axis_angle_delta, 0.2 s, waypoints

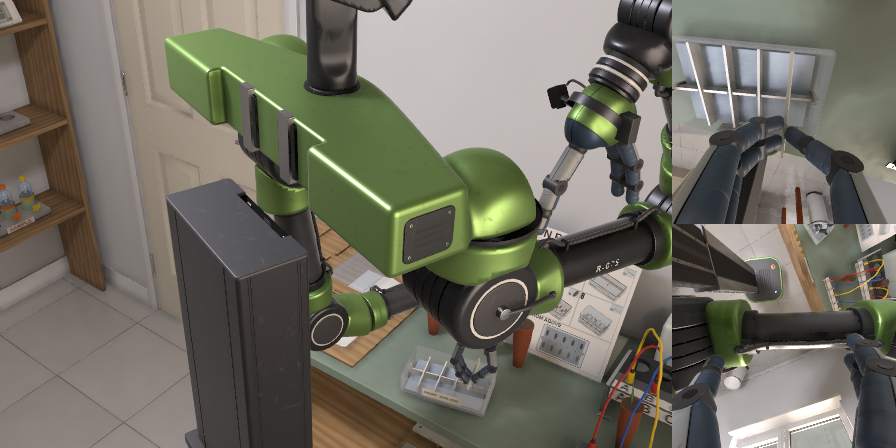R 245 -237 1645, 0 0 -100, 100 0 0, 126, tips 0 -75 146, 12 74 147, -12 74 147. L 486 157 930, -10 -5 -99, 57 -82 -2, 0, tips 0 9 144, 12 -8 146, -12 -8 146. Base. Camera -432 -760 2128, 45 72 -54, 85 -53 0

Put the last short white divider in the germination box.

right position: -0.1 0.1 0.0
left position: 0.2 0.1 -1.0; rotation: 0.19 0.96 0.22 0.1; gripper: 0.1; thumb: 0.0 -0.4 -0.2; index: 0.0 0.4 -0.2; middle: 0.0 0.4 -0.2
base: 0.0 0.0 0.0
